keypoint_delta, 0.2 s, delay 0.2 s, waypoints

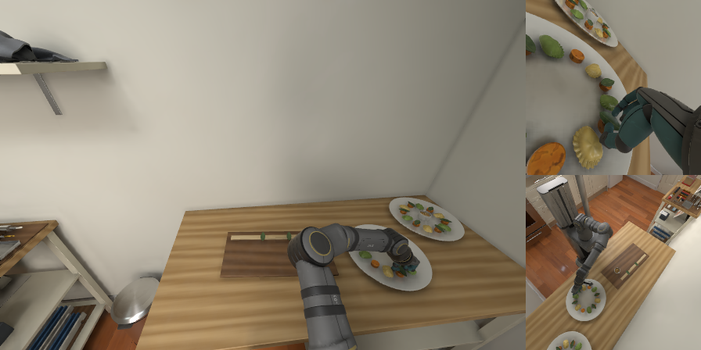R 508 662 405, 3 100 0, 100 -3 5, 7, tips 14 24 90, 15 52 91, 5 36 59. Base. Camera 688, 0 52 85, 100 0 0

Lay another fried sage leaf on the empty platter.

R499502500506501500497501500t500501499i500498499m500500500 B500500500
